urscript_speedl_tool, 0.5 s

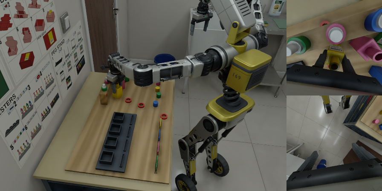R 373 604 1388, 0 100 0, -82 0 -57, 110. L -138 833 1056, 0 100 0, 60 0 80, 44. Base. Camera 899, 1 64 77, 100 -2 0

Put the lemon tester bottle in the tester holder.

speedl(in_tool([0.000, 0.000, 0.000, 0.00, 0.00, 0.00]), a=5) # right
rq_move(0) # right
speedl(in_tool([-0.024, -0.032, -0.055, 0.00, 0.00, -0.42]), a=5) # left
rq_move(174) # left
set_base([0.000, 0.000, 0.000])
